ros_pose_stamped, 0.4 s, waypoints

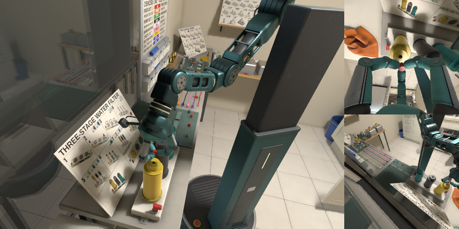R -201 537 228, 0 -1 -100, 67 -75 1, 11, tips 0 -13 135, 12 7 135, -12 7 135. Base. Camera -634 664 697, 77 -30 -56, -31 -95 9
pose: {position: {x: -0.2009, y: 0.5372, z: 0.2282}, orientation: {x: 0.934, y: 0.356, z: 0.000, w: 0.004}}
gripper: {position: 0.0114}
thumb: {thumb_x: 0.0000, thumb_y: -0.0134, thumb_z: 0.1348}
index: {index_x: 0.0123, index_y: 0.0071, index_z: 0.1352}
middle: {middle_x: -0.0124, middle_y: 0.0072, middle_z: 0.1352}
base: {forward: 0.0000, left: 0.0000, turn_left: 0.000}

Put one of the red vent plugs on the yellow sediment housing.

pose: {position: {x: -0.2016, y: 0.5416, z: 0.2122}, orientation: {x: 0.935, y: 0.355, z: 0.000, w: -0.001}}
gripper: {position: 0.0000}
thumb: {thumb_x: 0.0000, thumb_y: -0.0113, thumb_z: 0.1337}
index: {index_x: 0.0073, index_y: 0.0041, index_z: 0.1321}
middle: {middle_x: -0.0074, middle_y: 0.0041, middle_z: 0.1321}
base: {forward: -0.0006, left: 0.0000, turn_left: 0.001}
